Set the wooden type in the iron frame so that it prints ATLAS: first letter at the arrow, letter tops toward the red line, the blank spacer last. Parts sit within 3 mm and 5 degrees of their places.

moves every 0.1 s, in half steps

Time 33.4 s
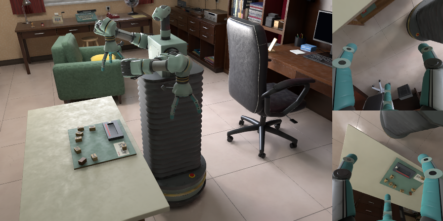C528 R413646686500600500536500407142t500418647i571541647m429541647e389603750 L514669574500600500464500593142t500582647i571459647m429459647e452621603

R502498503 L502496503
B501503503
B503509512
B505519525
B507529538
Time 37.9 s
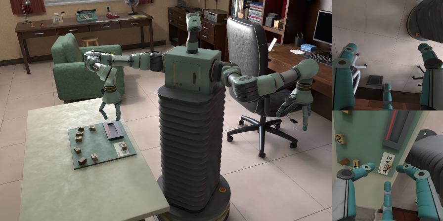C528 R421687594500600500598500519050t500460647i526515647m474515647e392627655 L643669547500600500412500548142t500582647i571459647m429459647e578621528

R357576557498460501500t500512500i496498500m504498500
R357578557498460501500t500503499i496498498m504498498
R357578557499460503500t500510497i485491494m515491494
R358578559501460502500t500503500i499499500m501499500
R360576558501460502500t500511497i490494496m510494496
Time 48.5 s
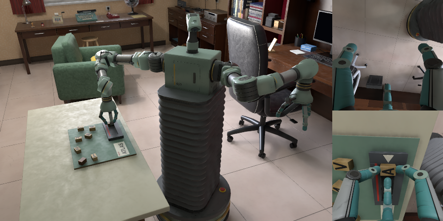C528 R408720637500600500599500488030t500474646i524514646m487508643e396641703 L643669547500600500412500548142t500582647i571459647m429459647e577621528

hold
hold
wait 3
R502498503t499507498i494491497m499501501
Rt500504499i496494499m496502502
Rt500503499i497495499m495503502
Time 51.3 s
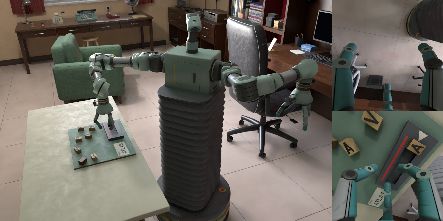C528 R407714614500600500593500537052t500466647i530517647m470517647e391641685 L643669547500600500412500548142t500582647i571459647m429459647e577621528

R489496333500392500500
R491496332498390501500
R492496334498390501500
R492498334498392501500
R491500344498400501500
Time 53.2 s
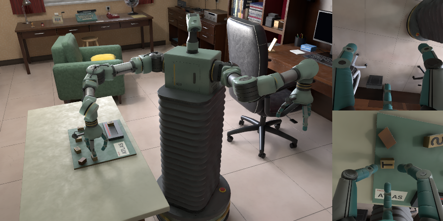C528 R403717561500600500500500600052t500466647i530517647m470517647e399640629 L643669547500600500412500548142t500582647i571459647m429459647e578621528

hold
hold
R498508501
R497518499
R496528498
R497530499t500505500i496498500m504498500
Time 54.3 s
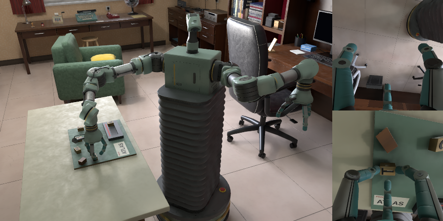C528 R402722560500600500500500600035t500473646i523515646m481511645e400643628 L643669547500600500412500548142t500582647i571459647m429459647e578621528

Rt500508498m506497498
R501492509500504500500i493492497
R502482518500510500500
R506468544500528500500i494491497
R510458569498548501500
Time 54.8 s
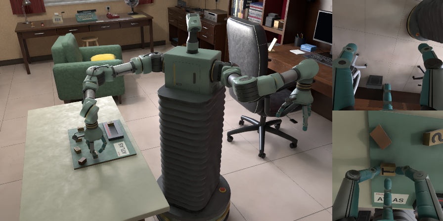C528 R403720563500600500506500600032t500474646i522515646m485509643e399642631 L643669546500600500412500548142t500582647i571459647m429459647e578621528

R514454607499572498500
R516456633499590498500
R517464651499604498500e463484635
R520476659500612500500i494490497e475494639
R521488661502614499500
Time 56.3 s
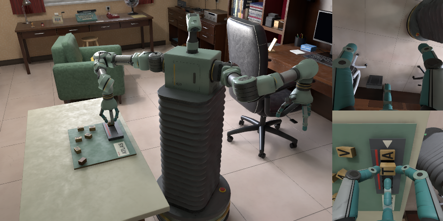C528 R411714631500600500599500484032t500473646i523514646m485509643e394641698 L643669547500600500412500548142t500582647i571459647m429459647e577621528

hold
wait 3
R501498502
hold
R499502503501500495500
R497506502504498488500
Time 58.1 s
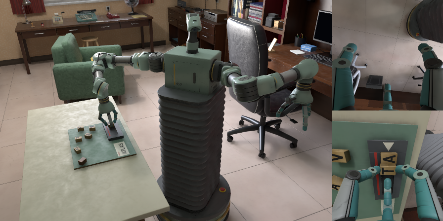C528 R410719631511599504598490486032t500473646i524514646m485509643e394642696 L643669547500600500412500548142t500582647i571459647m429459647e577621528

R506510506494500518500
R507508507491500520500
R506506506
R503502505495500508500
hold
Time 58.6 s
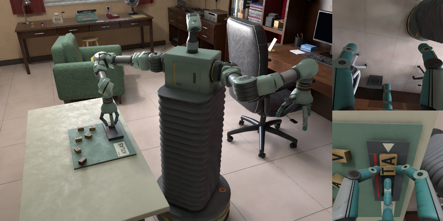C528 R410720632501600500599499486032t500473646i524514646m485509643e394642698 L643669547500600500412500548142t500582647i571459647m429459647e577621528

hold
R501498502
hold
Rt500504499i496495498
Rt500501500i500499500
R500498504t500499500i501501500m499501500
Rt500497500i502501500m497502500
Rt500496500i503501500m496502501
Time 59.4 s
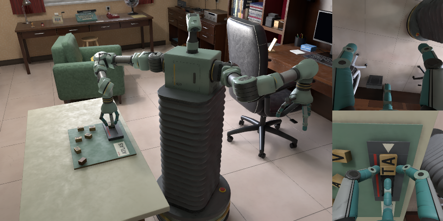C528 R410720632501600500599499486035t500472647i525515647m484510643e394642698 L643669547500600500412500548142t500582647i571459647m429459647e577621528

Rt500493500i507503500m490505502
R501494502i505503500m489506502
R501488502i503502500m490506502
R500478500500498500500t500501500i499500500m495503502
R496470500500490500500t500501500
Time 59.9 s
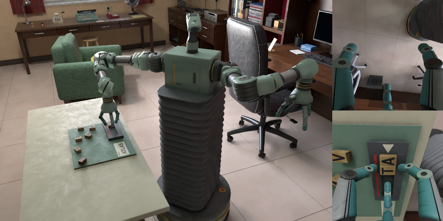C528 R410720632501600500599499486053t500465647i531518647m472516645e394642699 L643669547500600500412500548142t500582647i571459647m429459647e577621528

R487468501500474500500i499499500m499500501
R473472502500446500500m499500500
R458482504501418502500
R444490504501392502500
R435494505500376500500
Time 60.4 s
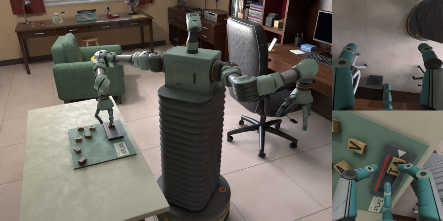C528 R405715632501600500598499519052t500466647i530517647m471517647e395641700 L643669547500600500412500548142t500582647i571459647m429459647e577621528

R431496507500368500500
R431496507498366501500
R431498507498366501500
R430498505498364501500
R430498505501362502500
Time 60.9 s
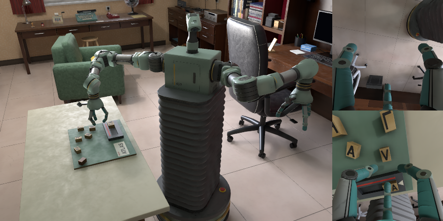C528 R389714633501600500534500594052t500466647i530517647m471517646e395640702 L643669547500600500412500548142t500582647i571459647m429459647e577621528

R430498505501360502500
R430498505501360502500e494492487 Le496502500
R429498506498362501500
R429496506498362501500
R430496508500364500500
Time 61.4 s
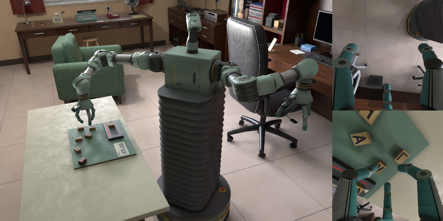C528 R374714634500600500439500579052t500466647i530517647m471517646e395639700 L643669547500600500412500548142t500582647i571459647m429459647e577621528

R438500505500372500500
R444506504500388500500
R460510503498416501500
R474510504499446503500
R489506502501472502500
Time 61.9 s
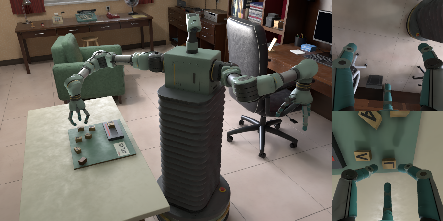C528 R363716635500600500402500518052t500466647i530517647m471517646e394640696 L643669547500600500412500548142t500582647i571459647m429459647e577622528

hold
R501498502
hold
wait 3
R502496499
R503496498
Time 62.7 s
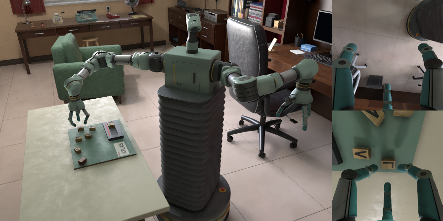C528 R362717635500600500401500513052t500466647i530517647m471517646e393640696 L643669547500600500412500548142t500582647i571459647m429459647e578622528

hold
hold
hold
R500508500497500499500
R502518499
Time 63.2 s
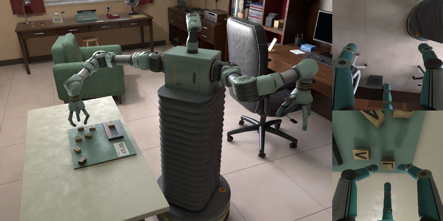C528 R362717634500600500401500513052t500466647i530517647m471517646e393640696 L643669547500600500412500548142t500582647i571459647m429459647e578622528

R502528499
R502530499500502500500t500504500i496498500m504498500
R500522500t500512500i489494500m510494500
R500512500t500503499i496498499m504498499
Rt500502500i498499500m502499500
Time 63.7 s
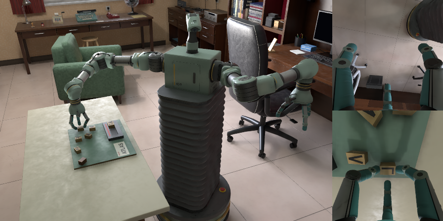C528 R362722634500600500401500514039t500472647i524515647m477513646e393641694 L643669547500600500412500548142t500582647i571459647m429459647e578622528

R501500502t500502499i499499499m502499500
Rt500506499i494496499m505497499
R503496501t500509498i490493497m509495497
R505490501500506500500t500509497i489493496m509495496
R510480501500514500500t500509497i490492496
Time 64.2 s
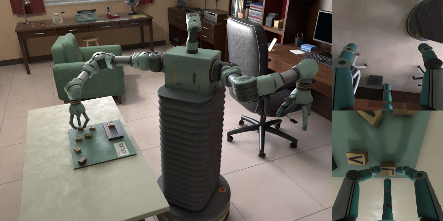C528 R363722634500600500401500515031t500474646i521516646m485509643e393641694 L643669547500600500412500548142t500582647i571459647m429459647e578622528

R522466498500538500500i492490496
R536454494500562500500
R556452492500594500500i494489496
R566454490500614500500
R574466487500628500500
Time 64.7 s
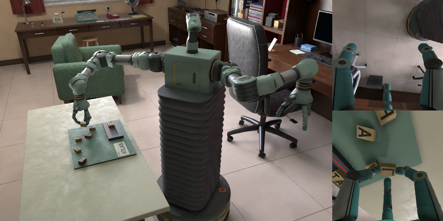C528 R372714632500600500424500565029t500474646i521516646m486508642e394640698 L643669547500600500412500548142t500582647i571459647m429459647e578622528

R575478489500632500500
R575490489499634498500
R574496487499634498500
R575498489499632498500i494488496e496498490
R575498489501632497500e494498487
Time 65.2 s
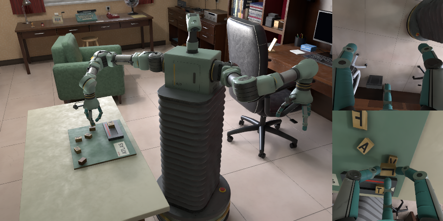C528 R387712630500600500510500600030t500474646i522516646m486508642e394640699 L643668547500600500412500548142t500582647i571459647m429459647e577621528

R575496489501632497500e492496484
R576498486501634497500
R574498487500634500500
R574498487500634500500
R573498488500630500500
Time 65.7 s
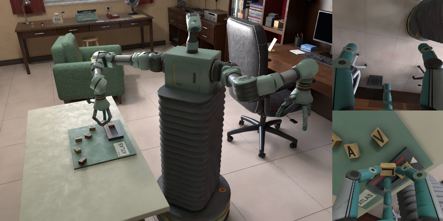C528 R403712627500600500587500549030t500474646i522515646m486508642e393640696 L643669547500600500412500548142t500582647i571459647m429459647e577622528

R571498489499624498500
R560500491499606498500
R546504495499582498500
R528506497502554499500
R516508500
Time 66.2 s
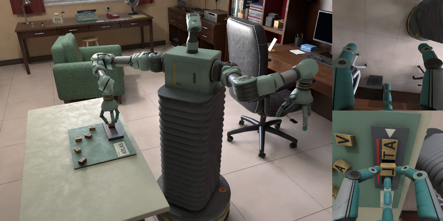C528 R413713625500600500599500490030t500474646i522515646m486508642e392642692 L643669547500600500412500548142t500582647i571459647m429459647e577621528

R507506500500512500500
Ri494488496
hold
hold
hold
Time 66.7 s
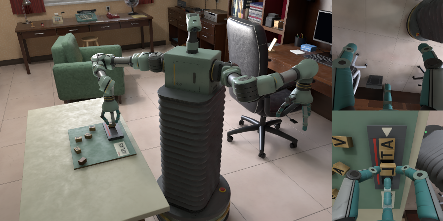C528 R414714625500600500599500485030t500474646i523515646m486508642e392643691 L643669547500600500412500548142t500582647i571459647m429459647e577621528

hold
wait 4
R498502504503500493500
R495506503505500490500
R493510504508500483500
R493510504508500483500
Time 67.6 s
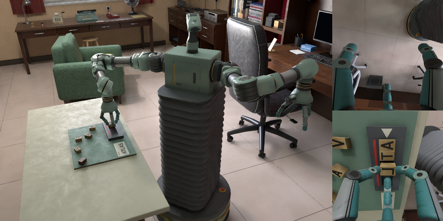C528 R413715625505600502599495485030t500474646i523515646m486508642e392643691 L643669547500600500412500548142t500582647i571459647m429459647e577621528

R495510503505500485500
R498510504
R499510503
R499508503
R496506500
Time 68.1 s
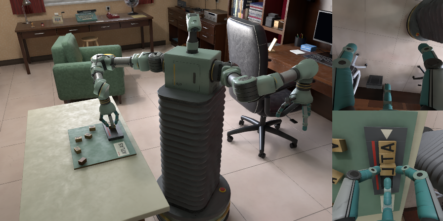C528 R412718626512599505598489484030t500474646i523515646m486508642e392643690 L643669547500600500412500548142t500582647i571459647m429459647e578621528

R495504499
R496504500499500505500
R502506503497500511500
R506508506493500516500
R507510507493500519500
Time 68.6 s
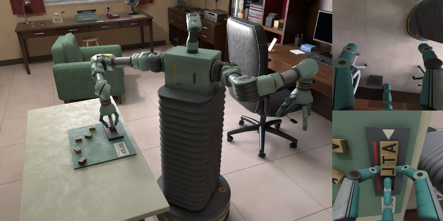C528 R412719626507600503599494485030t500474646i523515646m486508642e392644690 L643669547500600500412500548142t500582647i571459647m429459647e578621528

R506508506493500516500t500507498i494490497m499501501
Rt500506498i495491498m497502502
hold
hold
hold
hold
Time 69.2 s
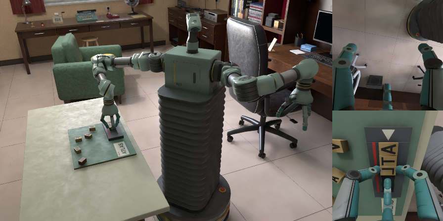C528 R412721626500600500599500485033t500474647i523515647m484509644e392644691 L643669547500600500412500548142t500582647i571459647m429459647e577621528

hold
R500500504
hold
Rt500507498i494491497m501500500
Rm501499499
Rt500508497i493490496m502499499
Ri492489496m503498499
Ri492491496m502499499
Rt500504499i497495499m501500500
Rt500499500i501500500m498501500
Rt500498500i502500500m497502501
Rt500497500i503501500m495502501
R499498503t500496500i504501500m495503501
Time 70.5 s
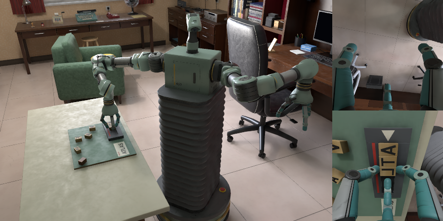C528 R412721626500600501599500485035t500471647i524516647m484509644e392644691 L643669547500600500412500548142t500582647i571459647m429459647e578621528

Rt500492500i508504500m489506502
R501494502t500494500i508503500m489506502
R501488502t500499500i502500500m494504502
R501478502t500501500m495503501
R500470500
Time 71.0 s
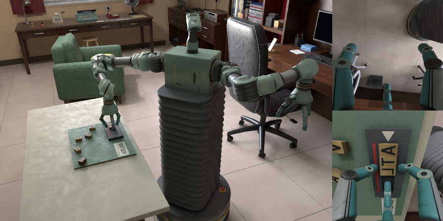C528 R412719627500600500599500485051t500466647i530518647m473516646e393644692 L643669547500600500412500548142t500582647i571459647m429459647e577621528

R492468495500504500500
R479472489500512500500
R454480474500528500500e495490480
R423488455498546501500
R397494439498562501500
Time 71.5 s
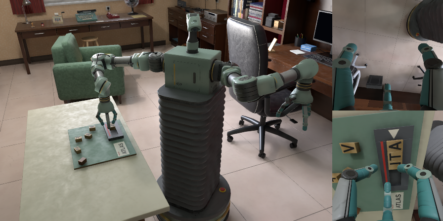C528 R406715623500600500596500472052t500466647i529517647m471517646e392642690 L643669547500600500412500548142t500582647i571459647m429459647e577621528

R377498430498574501500
R380500430500574500500
R392506439500566500500
R422508456498548501500
R451510474499530503500
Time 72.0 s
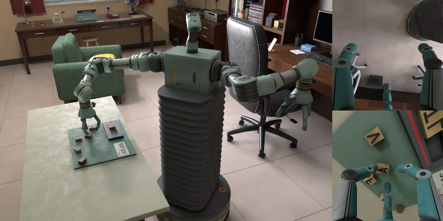C528 R382716609501600500572500430052t500466647i529517647m471517646e390644678 L643669546500600500412500548142t500582647i571459647m429459647e578621528

R476504487499514503500
hold
hold
R501498502
hold
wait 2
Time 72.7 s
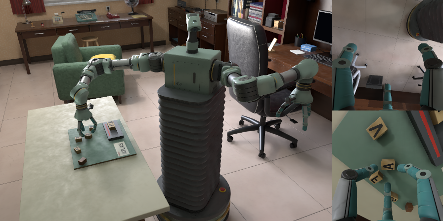C528 R379717607500600500567500426052t500466647i529517647m471517646e390645676 L643669547500600500412500548142t500582647i571459647m429459647e578621528

R503508501499502498500
R503518498
R503528498
R502530499500502500500t500505500i496498500m503498500
R501522502t500512500i490494500m510494500
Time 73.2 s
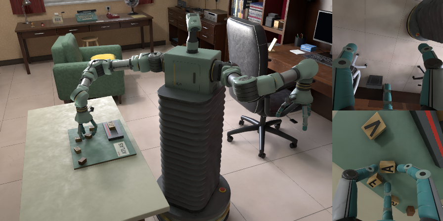C528 R379721607500600500566500425048t500469647i528516647m472516646e390646675 L643669547500600500412500548142t500582647i571459647m429459647e578621528

R501514502t500503499i496497499m504498499
Rt500503500i498498500m501499500
Rt500500499i500500499m504498500
Rt500501500m503498501
R504496502
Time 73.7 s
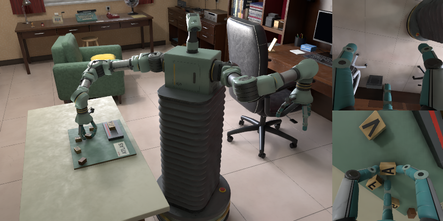C528 R379723607500600500566500425039t500472647i525515647m479512647e390647675 L643669547500600500412500548142t500582647i571459647m429459647e578621528

R509488504500496500500t500502499i498498499m501499499
R521478508500490500500t500505498i493495498m505497497
R551464518500472500500t500509497i490493496m508495496
R583454532500454500500m507496497
R621450545500434500500
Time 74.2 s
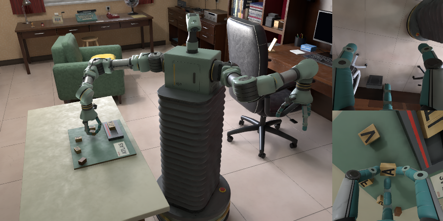C528 R386718609500600500575500434031t500474646i522516646m485508643e390645678 L643669547500600500412500548142t500582647i571459647m429459647e578621528

R642456552500424500500i493491497
R642472552500424500500e502484529
R624490546500432500500i494490497
R587502531500452500500
R554508519500470500500
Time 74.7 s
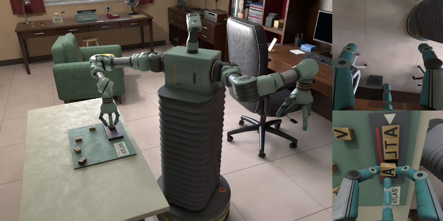C528 R413713619499600499598501480029t500474646i522516646m487507643e391642684 L643669547500600500412500548142t500582647i571459647m429459647e578622528

R524506509
R510502505501494497500
hold
hold
Ri495489497
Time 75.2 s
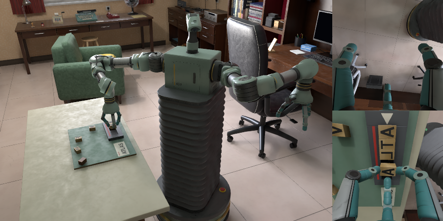C528 R416714619500600500599500485029t500474646i522516646m487507643e391643684 L643669547500600500412500548142t500582647i571459647m429459647e577622528

hold
hold
R499500503501500497500
R498506504505498492500
R496510505506496487500
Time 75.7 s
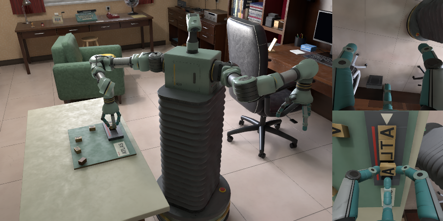C528 R415715620502600501599498485030t500474646i523515646m487507643e391643684 L643669547500600500412500548142t500582647i571459647m429459647e577622528

R493512504508494483500
R495510503507494484500
R497510502
R499510503
R499510503
